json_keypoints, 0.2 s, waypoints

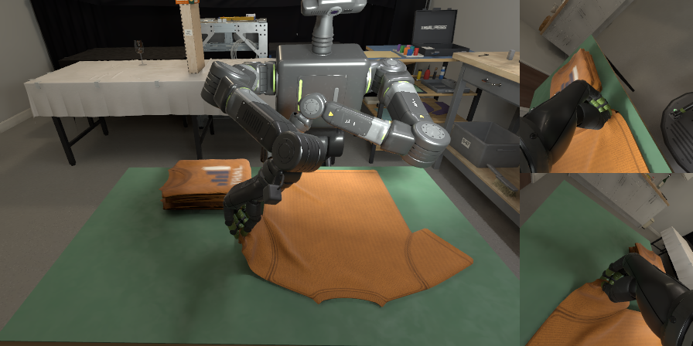R 620 -219 69, 0 0 -100, -28 -96 0, 0, tips 16 49 120, 22 59 126, 3 55 124, -12 51 122, -28 53 109. L 268 -149 35, 0 0 -100, 0 100 0, 0, tips 15 -47 121, 16 -60 126, 4 -55 124, -12 -52 122, -28 -53 109. Base. Camera 1120 -164 510, -86 -3 -51, -3 100 -2
{"right": {"points": [619.8, -219.7, 188.6, 622.5, -209.7, 68.6, 616.9, -228.9, 68.6], "thumb": [16.0, 48.8, 120.4], "index": [22.5, 59.3, 126.2], "middle": [2.9, 54.8, 124.4], "ring": [-12.1, 50.6, 122.1], "little": [-27.7, 52.5, 109.3]}, "left": {"points": [268.7, -149.7, 154.8, 268.4, -139.3, 34.8, 268.5, -159.3, 34.8], "thumb": [15.2, -46.9, 121.3], "index": [16.2, -59.7, 125.8], "middle": [3.5, -54.7, 123.6], "ring": [-12.3, -51.6, 121.6], "little": [-28.1, -53.5, 109.1]}, "base": [0.0, 0.0, 0.000]}

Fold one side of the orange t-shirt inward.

{"right": {"points": [619.6, -205.8, 205.3, 621.7, -195.6, 85.3, 617.1, -215.1, 85.2], "thumb": [19.6, 69.8, 108.3], "index": [19.7, 37.4, 116.9], "middle": [4.1, 47.1, 120.5], "ring": [-12.1, 50.9, 121.9]}, "left": {"points": [268.6, -145.2, 160.8, 268.3, -134.6, 40.9, 268.3, -154.6, 40.8], "thumb": [19.2, -71.6, 107.3], "index": [19.4, -38.1, 117.3], "middle": [4.5, -47.8, 120.7], "ring": [-12.2, -52.3, 121.5], "little": [-27.8, -55.2, 109.1]}, "base": [-0.1, -0.3, 0.000]}
